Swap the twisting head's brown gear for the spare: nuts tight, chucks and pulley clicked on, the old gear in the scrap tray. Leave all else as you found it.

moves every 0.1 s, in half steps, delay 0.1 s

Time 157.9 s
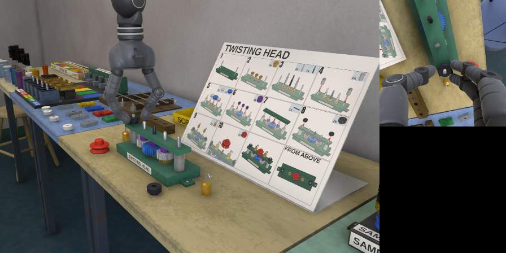C518 R466559456500600500406500465028t500474676i515525678m485525677e496419364

Ri500501500
hold
Rt500508500i500495500m500492500
Rt500505500i500496500m500496500
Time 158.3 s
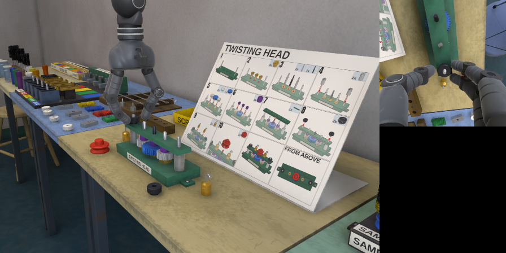C518 R466559456500600500409500459030t500473677i515526678m485526678e496419364

Rt500507498i500494498m500495498
R500498500500502500500t500514494i500487496m500488496
R500498500500506500500t500518493i500485495m500485495
R499496502500512500500t500517493m500485495
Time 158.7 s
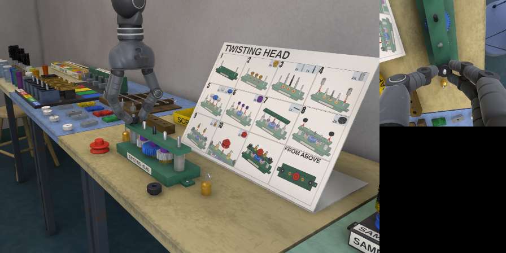C518 R466560456500600500408500460018t500480675i515520677m485521678e496419364

R497496501501522498500t500518492i500484494m500484494
R497496501501538498500t500518492m500483494
R497496501500548500500t500520491i500483494m500482493e511512501
R497498501500554500500t500521490i500482493m500481493
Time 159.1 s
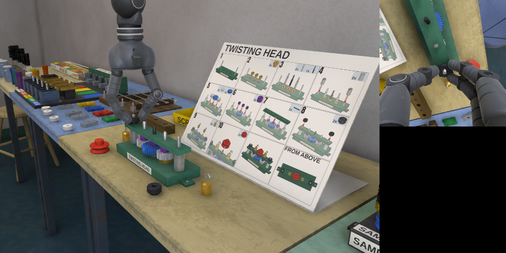C518 R466560456500600500402500480016t500481675i515520677m485520678e497421363

R497496501501554498500t500522489i500481492m500480492
R497496501501554498500i500481493
R497496501500554500500e512518500
R499496502500556500500
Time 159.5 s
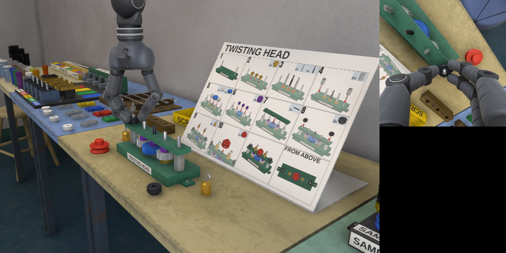C518 R466560455500600500402500518016t500481675i515519677m485520677e500424363

R497496501500556500500
R497496501500556500500
R498498503501556498500e512516500
R498496503501556498500
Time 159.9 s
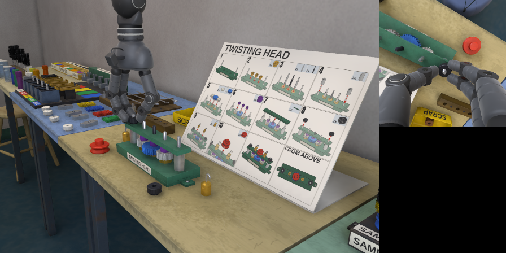C518 R466560455499600499416500555016t500481675i515519677m485520677e503428362

R496496502501548498500
R498498503500536500500
R498496503500526500500
R497498501500490500500
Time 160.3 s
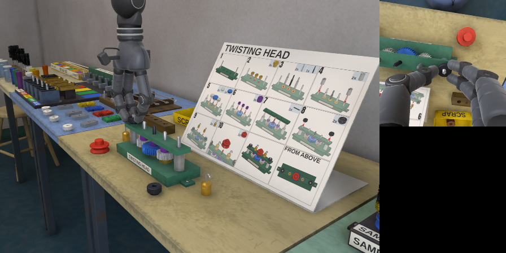C518 R466560455499600499436500577016t500480675i515519677m485519677e505430362

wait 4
Rt500522490i500483493m500483493
Rt500511496i500492497m500492497
R497496501t500499500i500500501m500500501
R497494501t500498500i500501500m500501500
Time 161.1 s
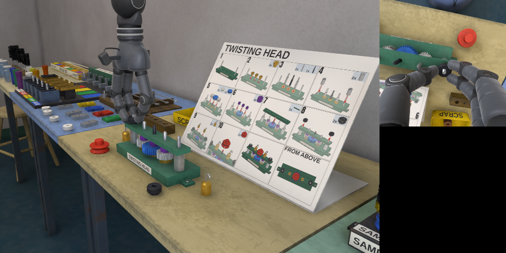C518 R466560455500600500432500573016t500480675i515519677m485519677e505430362

Rt500498500i500503500m500502500
Rt500497499i500504499m500503499
R498492499m500504499
R498476499t500498500i500503500
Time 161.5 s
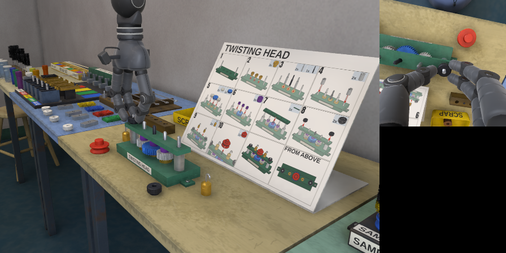C518 R466559455500600500432500573022t500477676i515522678m485522678e505430362

R500462496501498498500t500498500m500503500e491476483
R506460478501488498500t500498501i500502501m500502501e494472467
R512466454500478500500t500497501e503474446
R521484429499466502500i500502500e514484427
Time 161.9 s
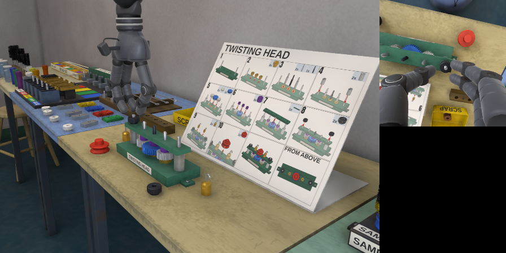C518 R467553453500600500429500571028t500474675i515525678m485525677e503425358

R529500413500456500500i500501500m500501500e520490415
R531516400498450499500e525500411
R530522398497450501500e524502408
R530530398497450501500
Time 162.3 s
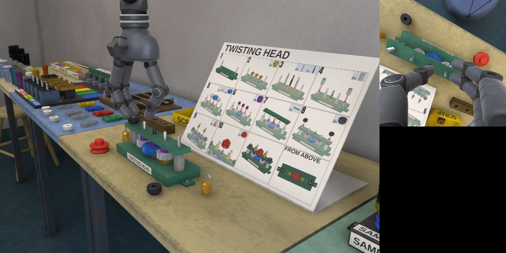C518 R473553436500600501411500547032t500472676i515526678m485526678e507423340

R531534400498450499500
R528538406500452500500e523522414
R527538412497458501500e521522422
R521534427497464501500e516522435
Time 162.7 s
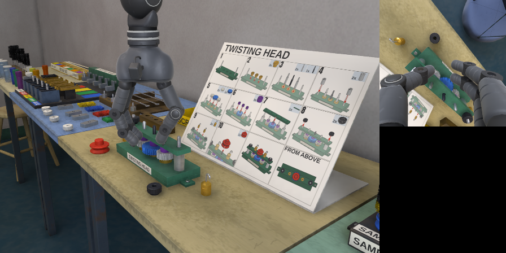C518 R480560414500600501401500512032t500472676i515526678m485527678e512425321

R515530444498472499500e514522451
R510526462498482499500e512518467
R506518478498490499500
R502510492500494500500
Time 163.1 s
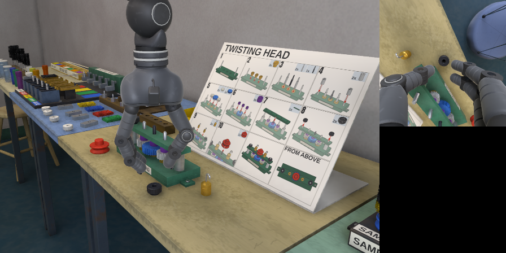C518 R484567402500600501400500491032t500472676i515526678m485527678e515429310

R498500499500498500500
hold
hold
R497512501
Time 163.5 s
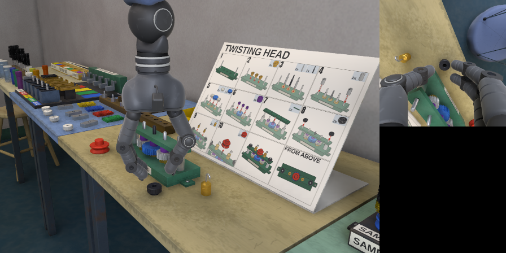C518 R484569400500600501401500489032t500472676i515526678m485527678e515430309

R496528500
R496536500498500499500
R496534502
R496526502
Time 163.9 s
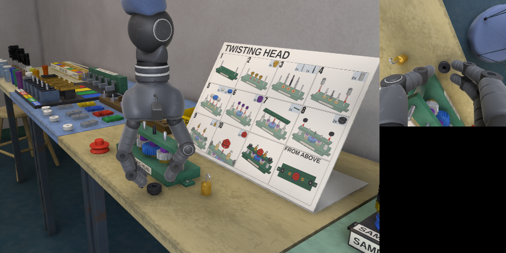C518 R484574400500600500401500489032t500472676i515526678m485527678e517434312

R497516501
R498508499e503504502
hold
hold
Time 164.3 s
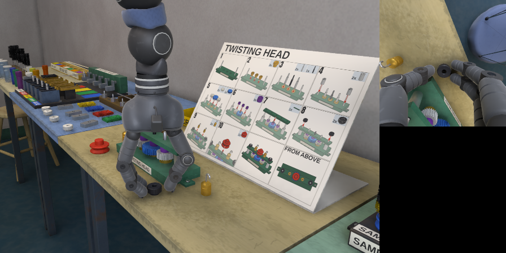C518 R484578400500600500401500489032t500472676i515526678m485527678e518436314

hold
Rt500503500i500496500m500496500
Rt500507500i500494500m500493500
Rt500503499i500498499m500498499
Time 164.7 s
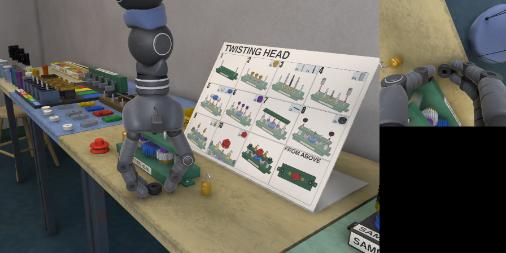C518 R484578400500600500401500489029t500474676i515525678m485525678e518436314

Rt500507498i500494498m500495498
Rt500510497i500491498m500492498
Rt500510497i500491498m500491498
R497494501
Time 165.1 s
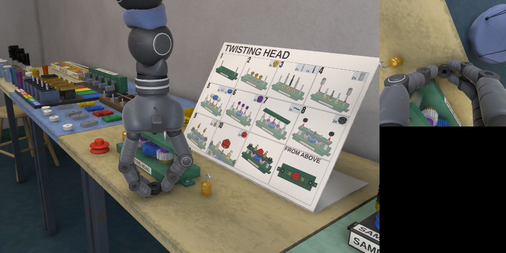C518 R484578400500600500401500489019t500479675i515520677m485521677e518436314

R497482501t500509497m500492498
R499466502500496500500
R502452505500478500500i500493498
R503442511500456500500
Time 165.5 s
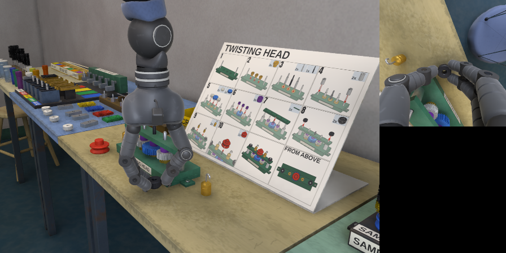C518 R484574401500600500401500486018t500480675i515519677m485521677e517434313

R507440516498432499500e475460491
R512442520498416499500e473458494
R511450522499408502500e476466498
R511458522499404502500e480472498
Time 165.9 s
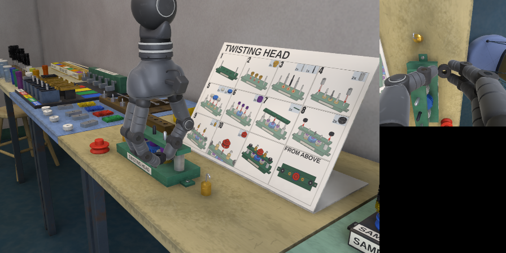C518 R486562404501600500421501439018t500480675i515519677m485520677e512426311

R513464521499404502500e483476502
R513466521500404500500e484476505
R511468522500406500500e483478506
R511470522500404500500e483478509
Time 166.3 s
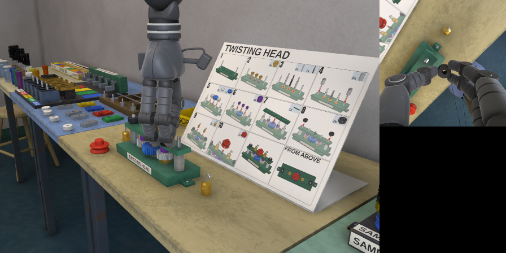C518 R489555408500600500479500402018t500480675i515519677m485520677e508419311

R512476520500404500500e483480509
R513478521500406500500e484480512
R512484520500408500500e485484514
R510488519500414500500e488488516
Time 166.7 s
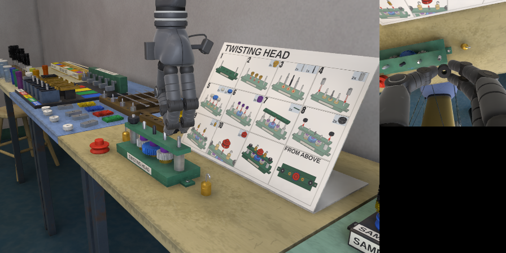C518 R492550413500600500546500411018t500480675i515519677m485520677e504414314

R509494517500424500500e493492517
R506500515500436500500e496496516
R503508511500454500500
R502512505500472500500
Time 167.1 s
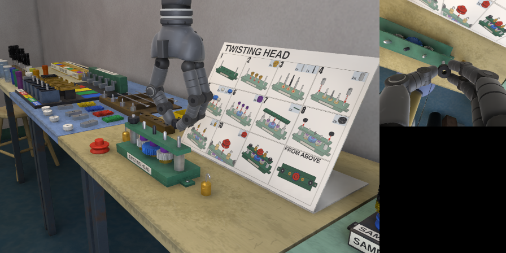C518 R494550416500600500584500446018t500480675i515519677m485520677e501411318

R501510503500486500500
hold
hold
hold
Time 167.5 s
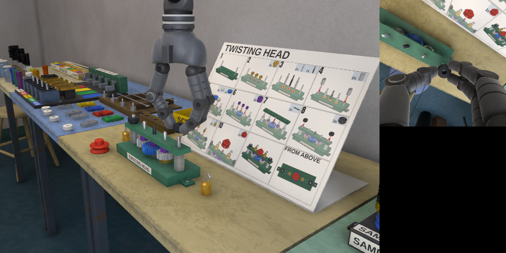C518 R495552417500600500589500454018t500480675i515519677m485520677e502412319

hold
R497498501
R495500502
hold
R495502502
R497506501
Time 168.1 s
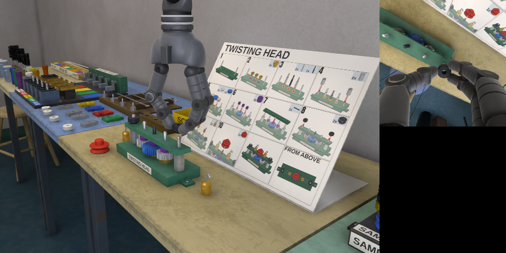C518 R494553417500600500589500454018t500480675i515519677m485520677e502412319

R497508501
R497508501
R497508501
R497508501
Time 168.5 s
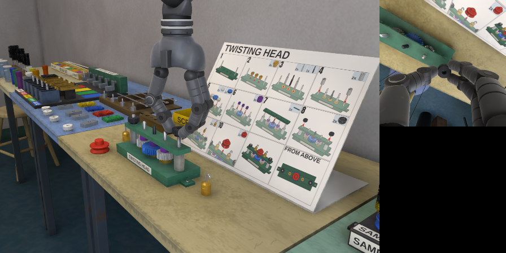C518 R494555417500600500589500454018t500480675i515519677m485520677e503413320

R497508501
R497508501
R497510501
R497508501
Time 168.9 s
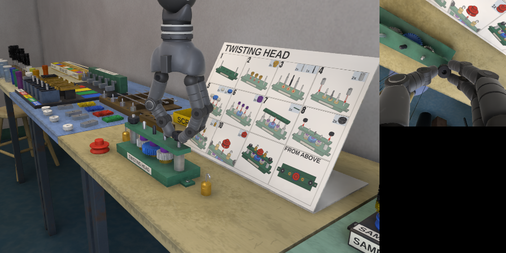C518 R494557417500600500589501454018t500480675i515519677m485521677e504414321

R497508501
R497508501
R497510501
R499508502
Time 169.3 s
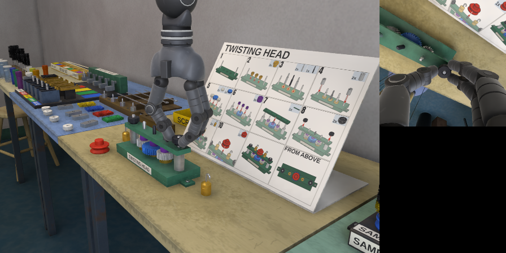C518 R494559416500600500589500454018t500480675i515519677m485521678e505416322

R497498501
R497496501
hold
hold
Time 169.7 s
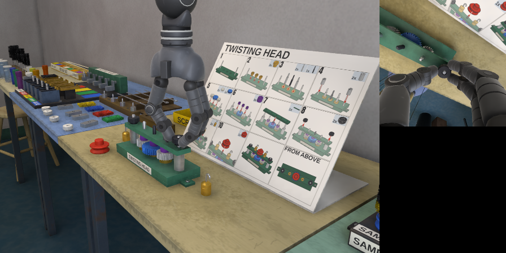C518 R494559416500600500589500454018t500480675i515519677m485521678e505416322

hold
Rt500508498m500491497
R499498502500506500500t500509497i500492497m500490496
R499498502500526500500t500510496
R499498502500546500500t500511496i500491497m500489496
R499498502500560500500
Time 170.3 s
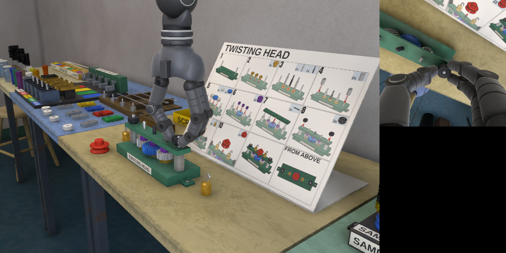C518 R494559416500600500585500447017t500480676i515518677m485520677e505417321

R499498502501566498500e511514497
R499498502501568498500
R499498502500560500500
R499498502500536500500
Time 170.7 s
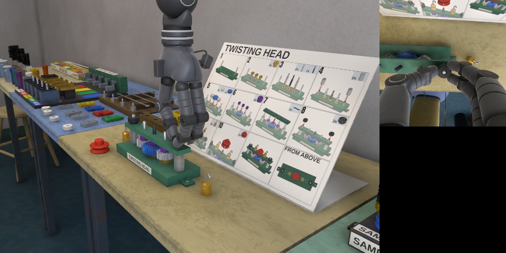C518 R495559417500600501553501415017t500480676i515518677m485520677e507419320

R497498501
hold
hold
R504498493t500507498i500495499m500493498
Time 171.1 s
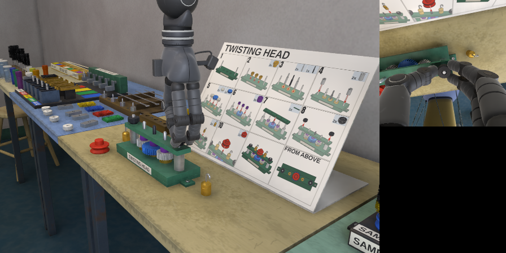C518 R495559417500600501538501408017t500480676i515518677m485520677e508420320

R513498485t500502500i500499500m500498500
R523500483t500500499i500502500m500502500e501502482
R532500484t500501498i500505500m500505500
R531502481t500502498i500506500m500506500
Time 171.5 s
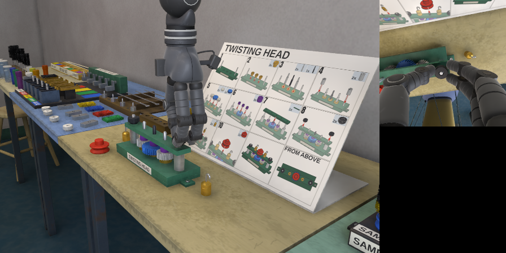C518 R497559415500600501539501408023t500473677i515517677m485519677e508420318

R525502475
R515500469t500506498m500502500
R505500464t500507498
R491498463t500507498e513520464
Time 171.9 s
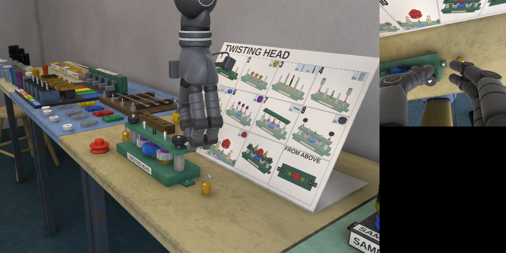C518 R503559411500600501538501408030t500471676i515523677m485524677e509421312

R477498464e522532462
R467498477t500502500e516526477
R462500490t500498501i500501500
R463498504t500496502i500502501m500501501
